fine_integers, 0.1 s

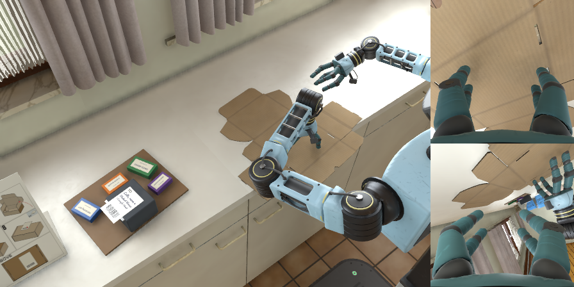R 604 -186 125, 20 89 -40, -85 36 39, 58, tips 18 -38 132, 19 36 132, -19 36 132, -19 -36 132. L 463 26 34, 1 0 -100, 35 93 0, 109, tips 17 64 132, 19 -61 133, -19 -63 132, -19 62 133. Base. Camera -144 752 1119, 56 -34 -76, -57 -82 -5
60427,-18643,12458,-9612,19567,11067,5829,1844,-3837,13171,1857,3612,13211,-1857,3608,13207,-1857,-3609,13182,46321,2579,3352,5651,30816,18,10899,1707,6432,13204,1857,-6086,13303,-1857,-6295,13250,-1857,6222,13259,0,0,0

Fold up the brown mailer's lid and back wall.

59028,-16430,10420,-9462,22908,8289,11170,1844,-6237,13171,1857,6612,13111,-1857,6608,13107,-1857,-6609,13082,48473,6671,5118,5231,30019,-671,11170,1812,6553,13185,1857,-6586,13103,-1857,-6595,13150,-1857,6522,13159,9,-14,1
